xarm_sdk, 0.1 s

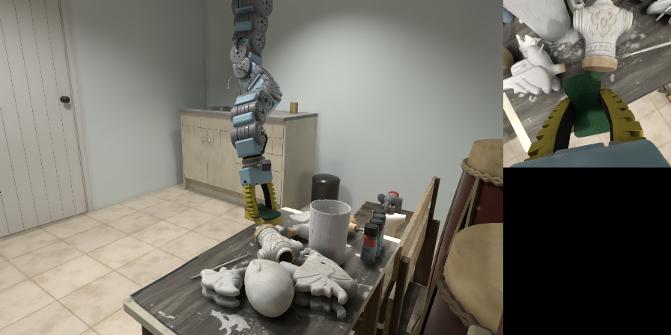R 182 -565 804, 22 -25 -94, -76 -66 0, 42. Base. Camera 187 -1357 1150, -5 96 -26, 100 5 2
arm.set_servo_cartesian([182.4, -564.9, 804.0, -179.8, -19.5, -49.1])
arm.set_gripper_position(385)
base.move(0.0, 0.0, 0.0)

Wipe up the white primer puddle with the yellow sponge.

arm.set_servo_cartesian([181.7, -569.1, 800.0, -180.0, -20.0, -48.9])
arm.set_gripper_position(357)
base.move(0.0, 0.1, 0.0)
